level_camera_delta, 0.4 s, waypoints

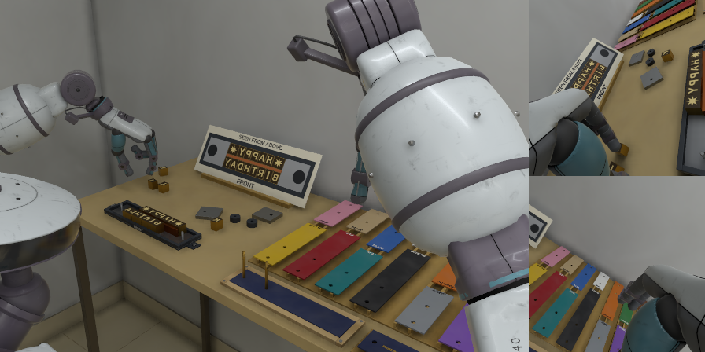R 176 275 670, 0 100 0, 64 0 77, 119, tips 21 -14 152, 30 130 154, 6 130 155. L -323 487 1225, 4 99 14, -100 4 -6, 18, tips 21 -31 154, 23 -85 155, 8 -54 93. Base. Camera 562, 0 38 92, 100 -1 0

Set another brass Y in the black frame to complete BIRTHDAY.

R500500500 L498517540486429496501t500500500i500501500m500500500 B500500500
